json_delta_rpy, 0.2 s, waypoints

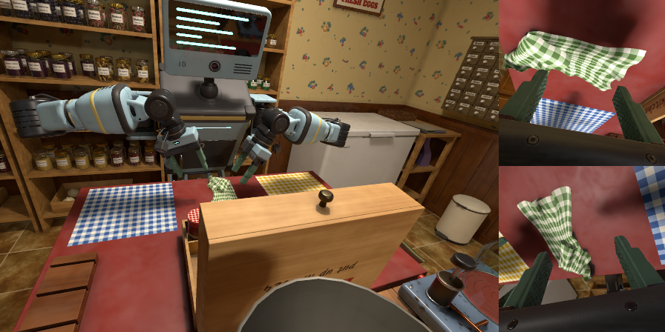R 410 -95 114, 1 38 -93, -23 -90 -37, 70. L 405 61 82, 1 -49 -87, 100 4 0, 73. Base. Camera 1062 -180 468, -83 34 -45, 33 94 11

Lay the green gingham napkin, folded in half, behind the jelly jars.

{"right": {"position": {"x": 0.5, "y": 3.5, "z": 0.0}, "rotation": {"roll": -0.2, "pitch": -3.8, "yaw": 8.0}}, "left": {"position": {"x": 1.2, "y": -0.4, "z": -2.0}, "rotation": {"roll": -0.5, "pitch": -0.2, "yaw": 0.5}}}
